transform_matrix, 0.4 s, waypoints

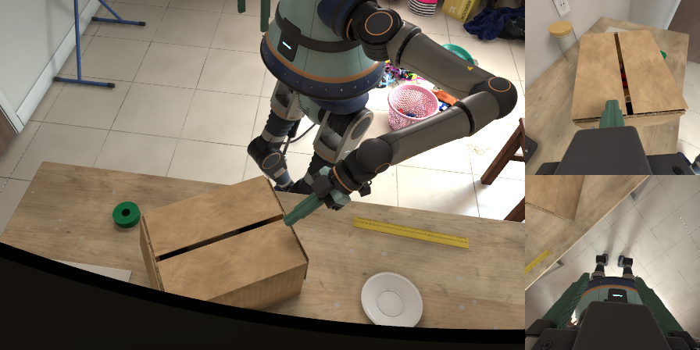R 283 33 1251, 0 0 -100, 0 -100 0, 80. L 467 423 1042, 67 -23 -70, -28 -96 4, 0. Camera 806 759 1860, -36 -46 -81, -80 60 1
right matrix: 1.000 0.000 -0.001 0.283 0.000 -1.000 0.001 0.033 -0.001 -0.001 -1.000 1.251; gripper: 0.080
left matrix: 0.685 -0.279 0.673 0.467 -0.168 -0.959 -0.227 0.423 0.709 0.043 -0.704 1.042; gripper: 0.000

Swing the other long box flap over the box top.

right matrix: 1.000 0.000 -0.001 0.282 0.000 -1.000 0.001 0.032 -0.001 -0.001 -1.000 1.251
left matrix: 0.683 -0.289 0.671 0.466 -0.174 -0.956 -0.235 0.422 0.709 0.044 -0.704 1.043; gripper: 0.040
